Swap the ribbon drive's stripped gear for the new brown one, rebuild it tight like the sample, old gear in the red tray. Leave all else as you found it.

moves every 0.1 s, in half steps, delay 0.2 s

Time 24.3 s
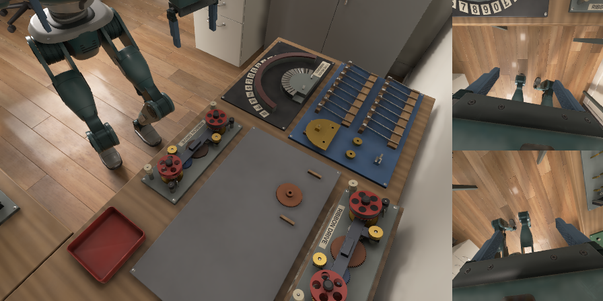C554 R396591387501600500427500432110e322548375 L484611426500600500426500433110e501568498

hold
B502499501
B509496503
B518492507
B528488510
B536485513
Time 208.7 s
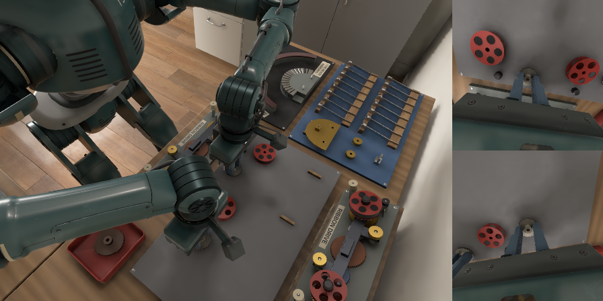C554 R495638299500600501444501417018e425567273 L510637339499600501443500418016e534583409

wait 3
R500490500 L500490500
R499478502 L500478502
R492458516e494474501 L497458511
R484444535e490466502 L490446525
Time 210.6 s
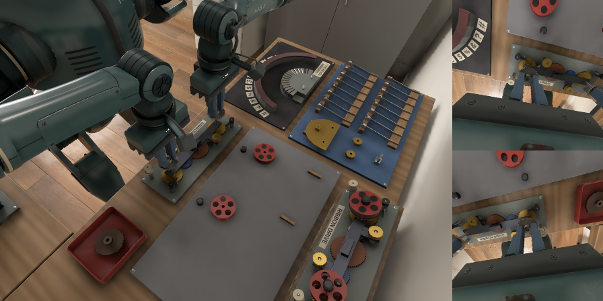C554 R476623334500600501444501417015e427554277 L499622368500600501443501418015e539576431

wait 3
L502502500
R502504500 L502504500
R502508500 L500506500
R500510500 L500508500
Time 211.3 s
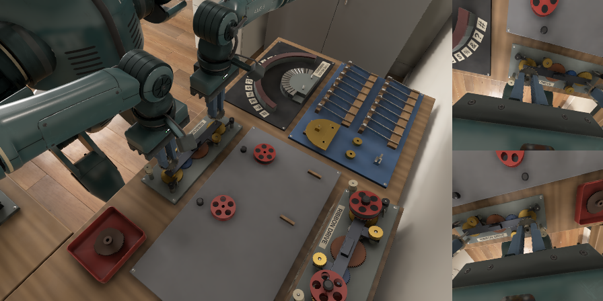C554 R476623334500600501444501417015e427555277 L500622368500600501443501418015e539576431

R498510500 L500512500
R500510500 L500512500
R500510500 L500512500
R500510500 L500510500
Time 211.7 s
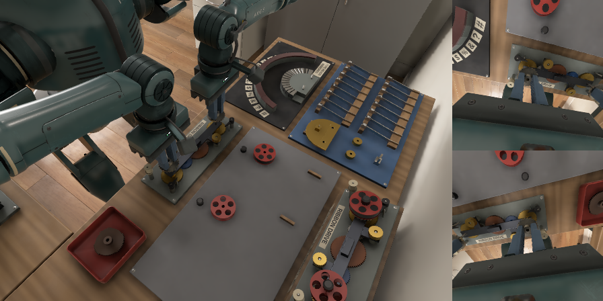C554 R476625334500600502444501417015e428556277 L500624368500600501443501418015e539578431

R500510500 L500510500
R500510500 L500510500
R500512500 L500512500
R500512500 L500512500
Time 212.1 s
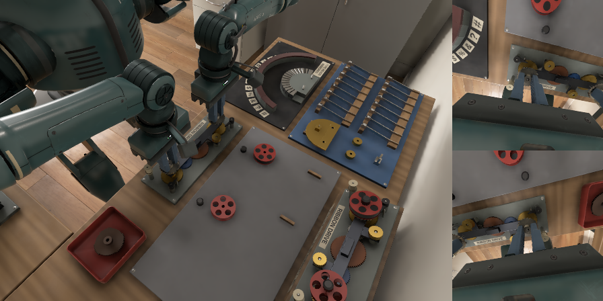C554 R476628334500600501444501417015e429557277 L500627368500600501443501418015e539579431

R500510500 L500512500
R500510500 L500510500
R500510500 L500510500
R500510500 L500512500
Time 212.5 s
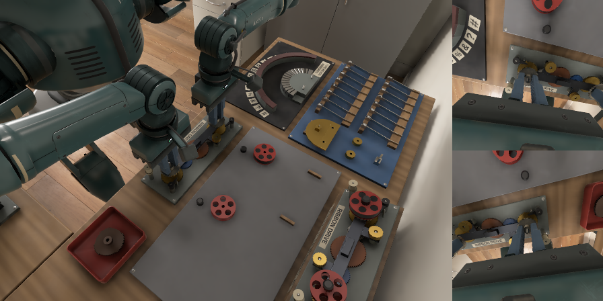C554 R476630334500600502444501417015e429558277 L500629368500600501443501418015e539580431

R500510500 L499512502
R500510500 L498510500e503500503
R500508500 L500508500e500496502
hold
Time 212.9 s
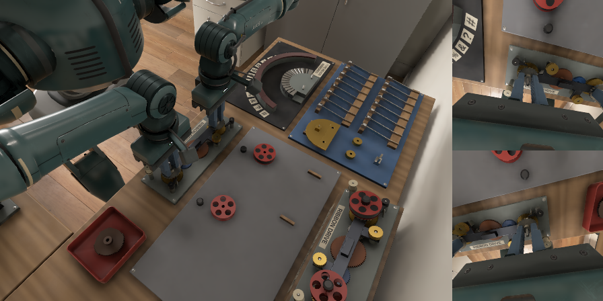C554 R476632334500600501444501417015e430559277 L499632368500600501443501418015e539581431

hold
hold
R500502500500500500512 L500502500500500500512
hold
hold
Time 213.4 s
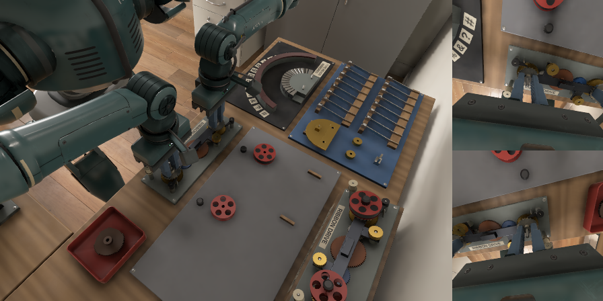C554 R476633334500600501444501417015e430559277 L499632368500600501443501418015e539581431

hold
R500490500 L500488500
R500472500 L500470500
R509456494e491476504 L511456493
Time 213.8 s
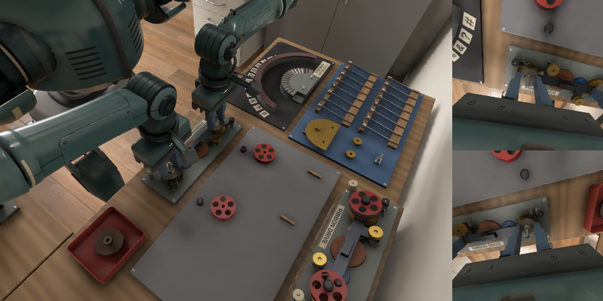C554 R476633334500600501444501417027e430559277 L499632368500600501443501418027e539580431

R526450481e493476506 L528452481
R548464468500500500537e501490504 L548464468500500500537
R564490458e514506505 L563490456
R572508451e524514506 L572508451
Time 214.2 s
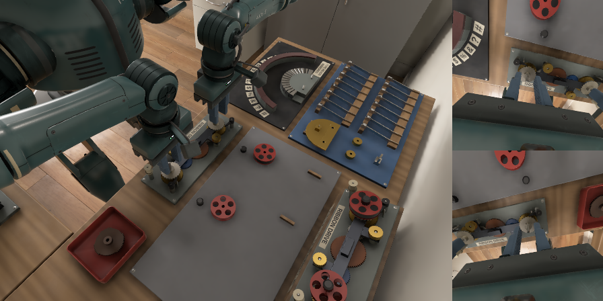C554 R479625333500600501444501417027e428556277 L502624366500600501443500418027e539577431

R574512449 L574514451
R571512452 L572516451
R569516452 L571520454
R554524462 L555526464
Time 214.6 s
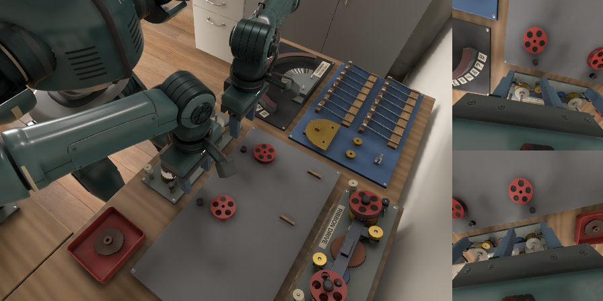C554 R494624323500600502444501417056e433558279 L517623356499600501443500418059e539577427

R532532478 L532532480
R513528493 L512528491
R504514499 L501514498500500498500
L500504500
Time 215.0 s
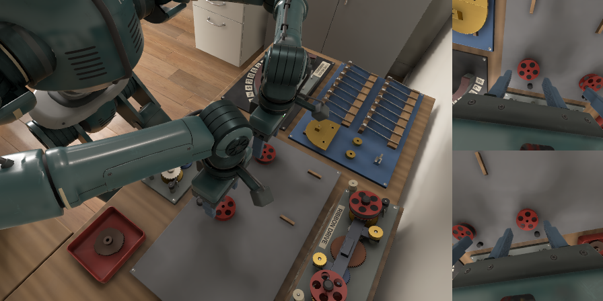C554 R505630315499600502444501417064e439563280 L528630348499600501443500418064e538581422

hold
hold
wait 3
R500518500 L500518500
R500536500 L500534500
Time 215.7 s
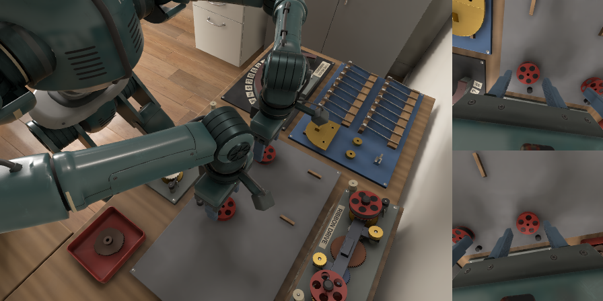C554 R505631315500600502444501417064e439564280 L528631348500600501443500418064e538581422

R500540500 L500538500
R500528500 L500528500
R500516500 L498514500
hold
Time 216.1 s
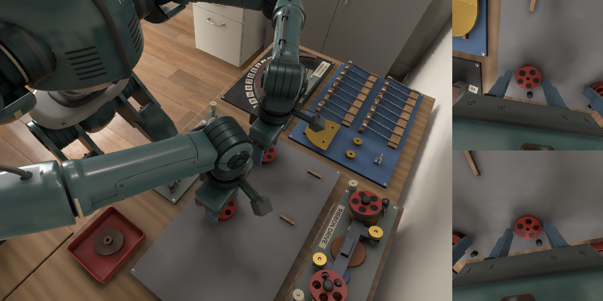C554 R506637315500600502444501417064e439566280 L529636348500600501443500418064e538584422

L500500500
R500498500500500500460 L500500500500500500460
R500498500500500500460e500494502 L500500500500500500460
R500500500500500500460e500494502 L500500500500500500460
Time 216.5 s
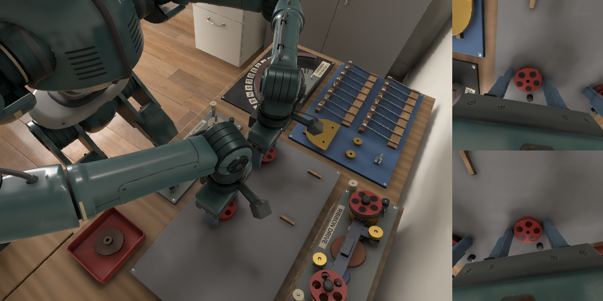C554 R506639315500600502444501417064e440567280 L528638348500600501443500418064e538585422

R500500500500500500460e500494502 L500500500500500500460
R500500500500500500490e500498500 L500500500500500500490
R500500500500500500490 L500500500500500500490
R500500500500500500490 L500500500500500500490
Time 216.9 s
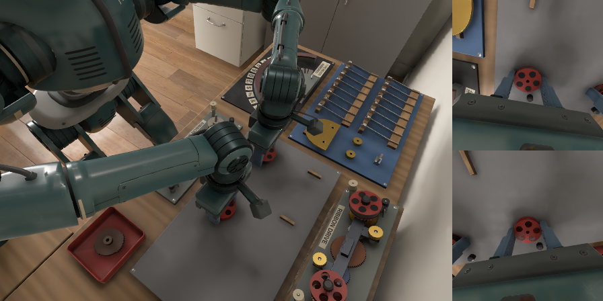C554 R506639315500600502444501417051e440566280 L528638348500600501443500418051e538585422

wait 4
R500492500 L500490500
R499478502 L498478500
R488458509 L487458507e503474503
R471444517 L473444517e501466512
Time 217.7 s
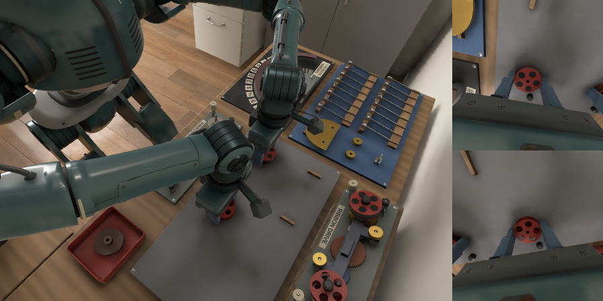C554 R505637315500600502444501417051e439565280 L528636348500600501443500418051e538584422

R450450531 L452448532
R435464545 L435464545
R428474549 L428474549
R428474549 L428474549500500502500
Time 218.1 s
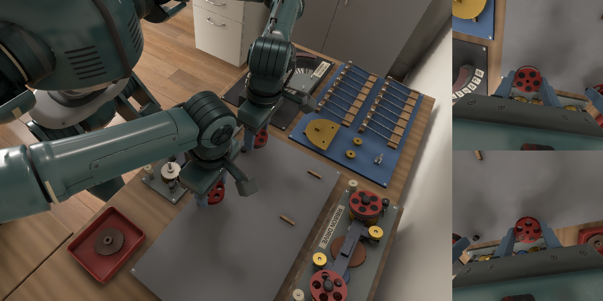C554 R498627320500600501444501417051e435560279 L521626353500600500443500418051e538579425

R428474549e472474496 L428474549
R433480545e477474499 L433478545e501482512
R451498535 L448498533
R470516520 L470516520
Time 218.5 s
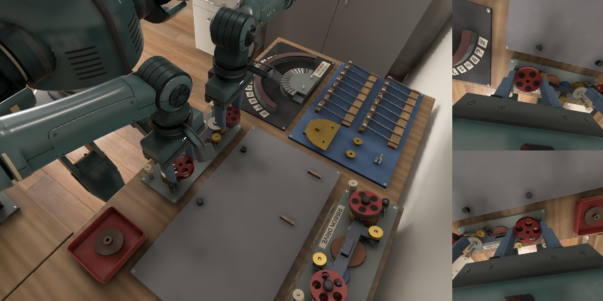C554 R480621331500600501444501417051e428554278 L504621365500600500443500418051e539576430

R487516507 L488516509
R497506503
hold
hold
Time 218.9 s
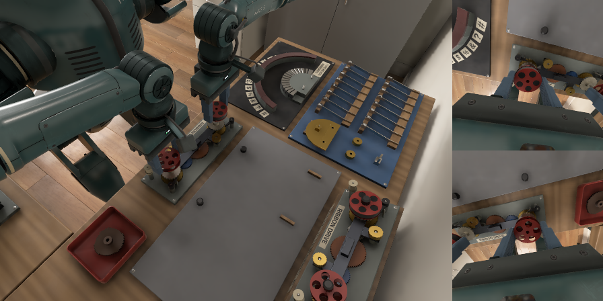C554 R476623334500600501444501417051e427555277 L500623368500600501443501418051e539576431

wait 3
R502502500 L500502500
R502504500 L498504500
R500506500 L498506500
R500508500 L500508500
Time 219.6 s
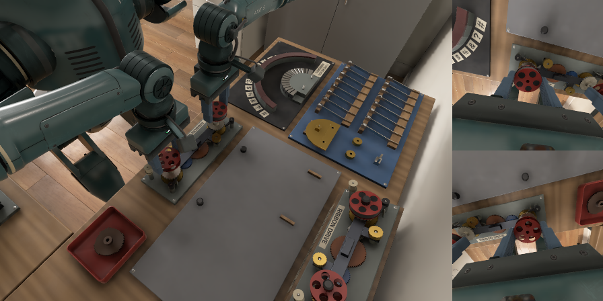C554 R476624334500600501444501417051e428555277 L499623368500600501443501418051e539576431

R500510500 L500510500
R500510500 L500510500
R500510500 L500510500
R500510500 L500512500
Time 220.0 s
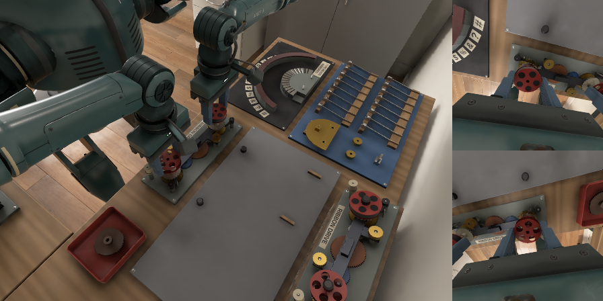C554 R476626334500600501444501417051e428556277 L499625368500600501443501418051e539577431

R500510500 L500512500
R500510500 L500510500
R500510500 L500510500
R500510500 L500510500
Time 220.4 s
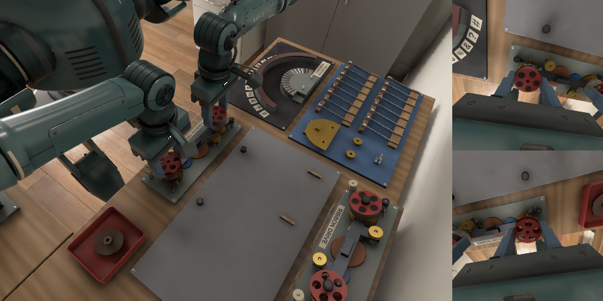C554 R476628334500600501444501417051e429557277 L499627368500600501443501418051e539579431

R500510500 L500510500
R500510500 L500510500
R500508500 L500508500
hold
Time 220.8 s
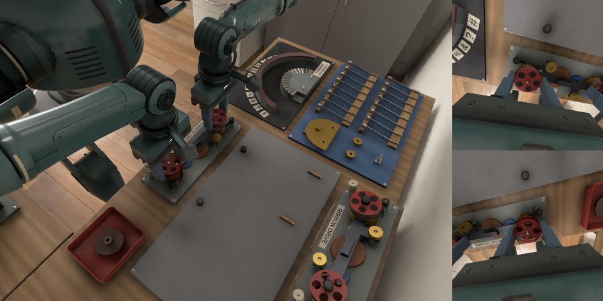C554 R476630334500600501444501417051e429558277 L499630368500600501443501418051e539580431

hold
R500502500500500500513 L500500500500500500513
hold
hold
hold
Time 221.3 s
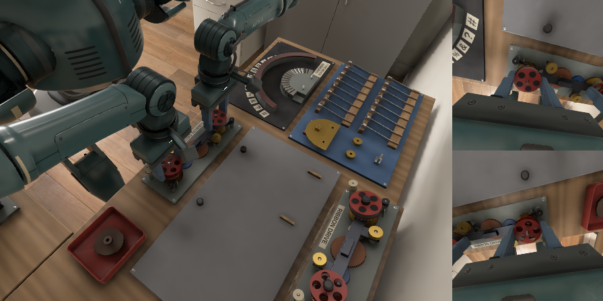C554 R476631334500600501444501417054e429558277 L499630368500600501443500418053e539580431

R500496500 L500496500
R500476500 L500476500
R503454497 L503456497
R517450484 L517450484
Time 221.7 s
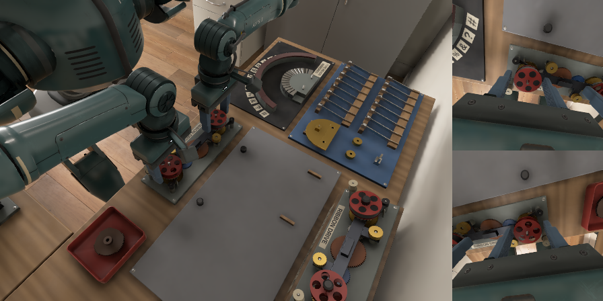C554 R476630334500600501444501417064e429557277 L499629368500600501443501418064e539579431

R531462468500500500462e488484501 L531462468500500500462
R546488454 L546490454
R555514447 L556516449
R555532447 L557532447
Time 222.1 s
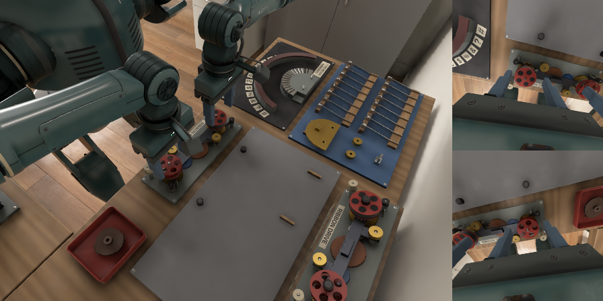C554 R481621330500600501444501417058e427555277 L504620363500600501443500418055e539576428

R550536451 L552536452e496508476
R532536470 L534536469e498512484
R515536486 L515534486e500518492
R505522497 L503522495e500512498
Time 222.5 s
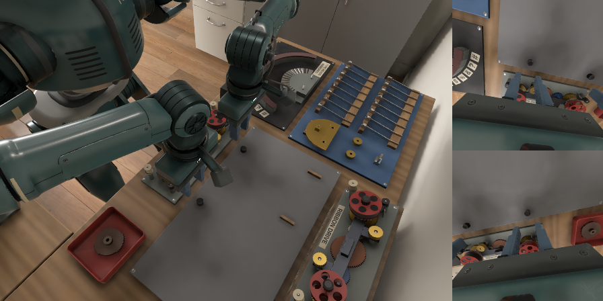C554 R492627319500600502444501417026e430560277 L515627353499600501443500418026e538579423

L502508500
hold
L500500500
hold
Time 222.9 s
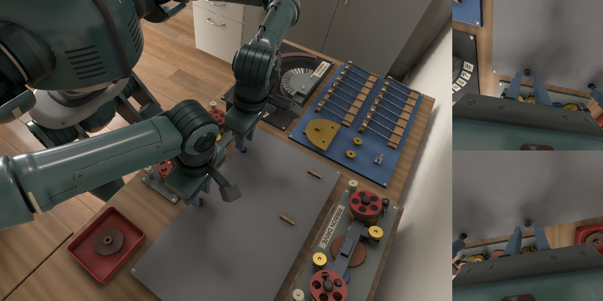C554 R493631318500600501444501417026e431562277 L516631352499600501443500418026e538581423

hold
hold
R500518500 L500518500
R500536500 L500534500
R500538500 L500536500
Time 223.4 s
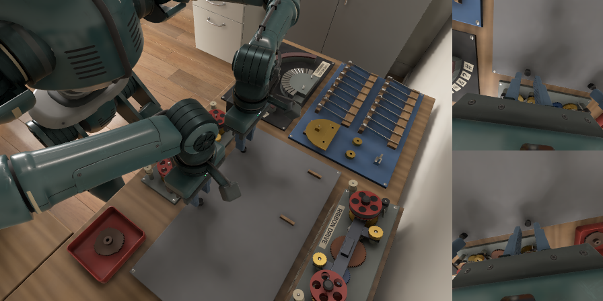C554 R493631318500600501444501417026e431561276 L516631352499600500443500418026e538581423

R500528500 L500526500
R500514500 L498514500
hold
hold
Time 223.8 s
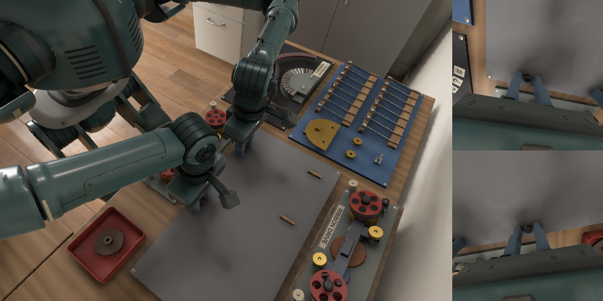C554 R493638318500600501444501417026e432565276 L516638351499600501443500418026e538584423

R500500500500500500474 L500500500500500500474
hold
hold
hold
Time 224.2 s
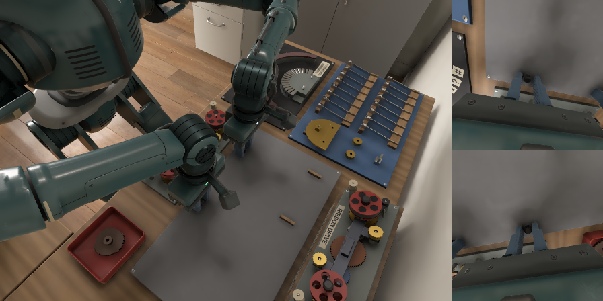C554 R493639318500600501444501417015e432565276 L516638352499600501443500418019e538584423

hold
hold
R500490500 L500490500
R498478500 L500478500
R490458509 L492458508
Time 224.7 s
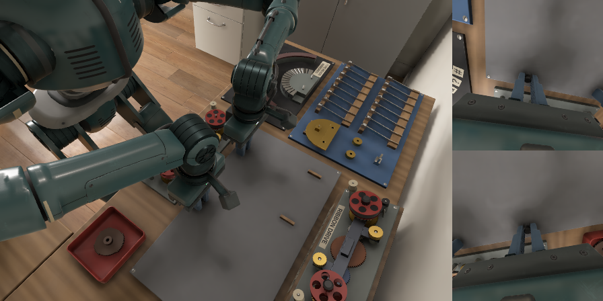C554 R493639318500600501444501417014e432565276 L516638352499600501443500418014e538584423

R480444519 L480444519
R463448536 L463446536
R450460549 L448460550
R443470553 L443468555
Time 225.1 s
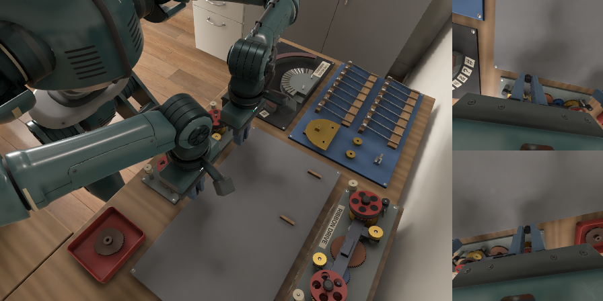C554 R489628322501600501444501417014e429560276 L512627356500600500443500418014e539580425

R447474552 L446474550
R458488539 L460488539
R473504525 L473504525
R488508511 L488508511
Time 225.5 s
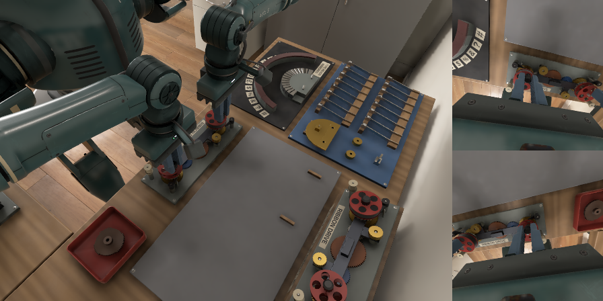C554 R479623332501600501444501417014e428557276 L502622366500600500443500418014e539577429

L497504503
hold
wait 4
R500502502
R500504502 L500504500
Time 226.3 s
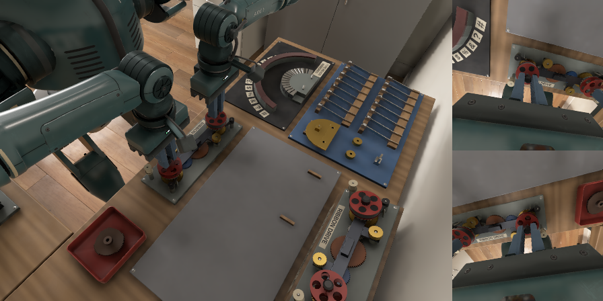C554 R476624334500600501444501417014e428557276 L499623368500600501443500418014e539578431

R500506500 L499506502
R500510500 L499508502
R500510500 L500510500
R500510500 L500512500
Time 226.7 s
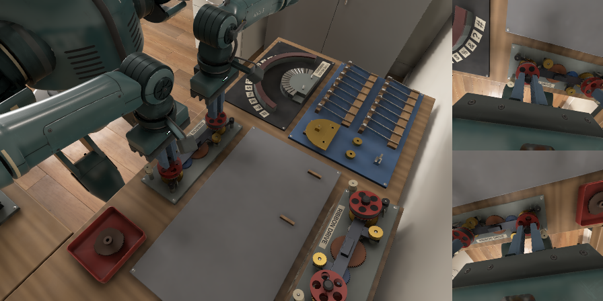C554 R476625334500600501444501417014e428557277 L499624368500600501443500418014e539578431

R500508500 L500508500
L500504500
hold
hold
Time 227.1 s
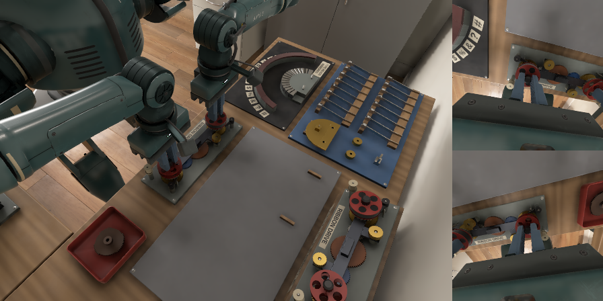C554 R476626334500600501444501417014e429558276 L499626368500600501443500418014e539579431

R500508500 L500506500
R500514500 L500512500
R500518500 L500518500
R500522500 L500522500
R500524500
hold
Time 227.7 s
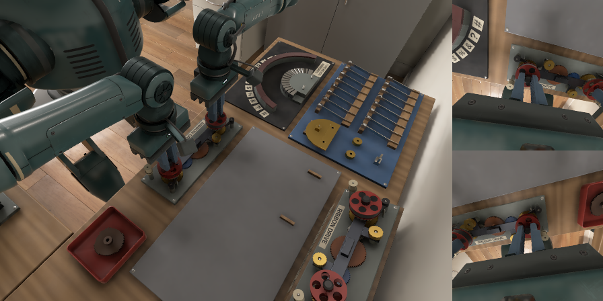C554 R476626334501600501444501417014e429558276 L499626368500600500443500418014e539579431

L500522500
hold
hold
hold
R498510500 L498510500
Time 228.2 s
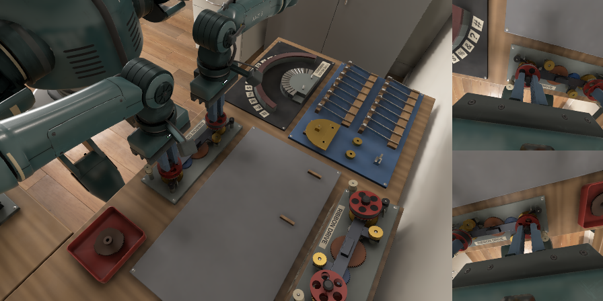C554 R477627334501600501444501417014e429558276 L499626368500600500443500418014e539580431

R498502500 L498500500
R498500500 L498498500
hold
hold
hold
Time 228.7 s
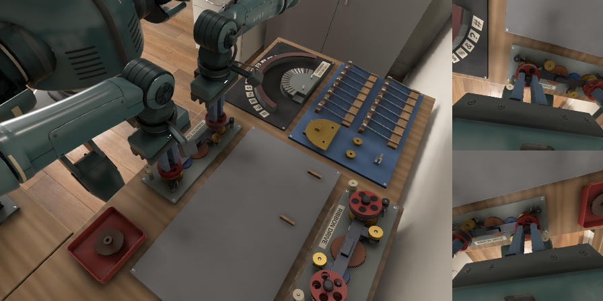C554 R477627334500600501444501417014e429558276 L499626368500600501443500418014e539580431

hold
R500498500
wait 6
L500490500
L500480500
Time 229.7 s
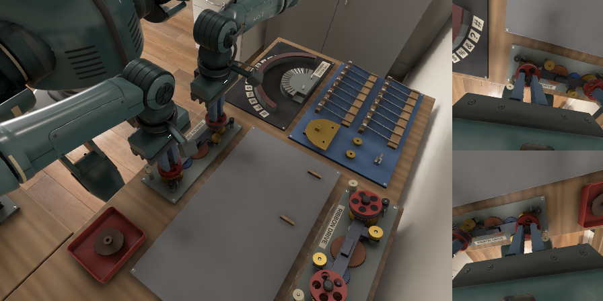C554 R477627334500600501444501417014e429558276 L499626368500600501443501418014e539580431

L500484500
hold
L500500500
hold
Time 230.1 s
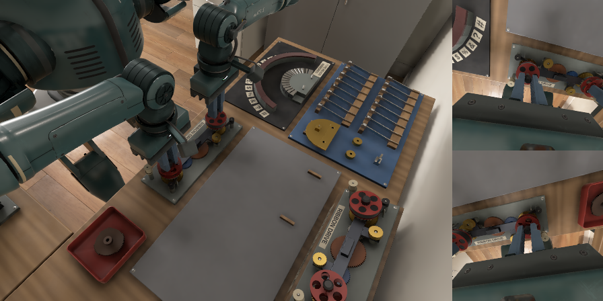C554 R477627334500600501444501417014e429558276 L499623368500600501443500418014e539578431

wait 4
L498504500
L498506500
L498508500
L500510500
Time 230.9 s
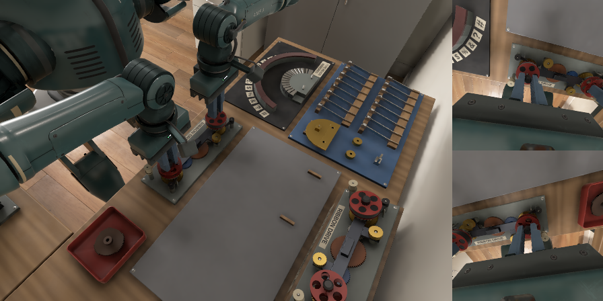C554 R477627334500600501444501417014e429558276 L499624368500600501443500418014e539578431

L500510500
L500508502
hold
R500500500 L500500500
